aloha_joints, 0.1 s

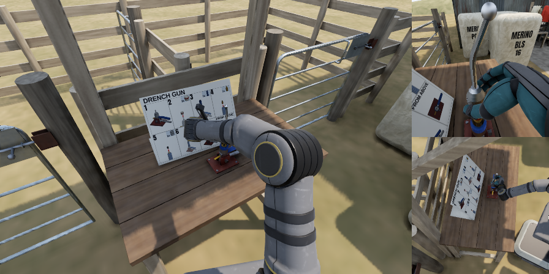R joints 13 33 35 96 96 -70 -4, 599 -19 201, 72 -13 -69, -17 -99 0, 38, tips 14 13 104, 17 64 105, 3 64 105. Torso joints 592. Base. Camera 22 147 710, 72 -11 -68, -15 -99 0
[0.225, 0.569, 0.614, 1.682, 1.671, -1.220, -0.070, 0.47, 0.014, 0.013, 0.104, 0.017, 0.064, 0.105, 0.003, 0.064, 0.105, 0.592, 0.000, 0.000, 0.000]

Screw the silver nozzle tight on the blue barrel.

[0.484, 0.334, 0.612, 1.986, 1.374, -0.552, -0.162, 0.47, 0.013, 0.014, 0.104, 0.017, 0.065, 0.105, 0.003, 0.064, 0.105, 0.592, 0.000, 0.000, 0.000]
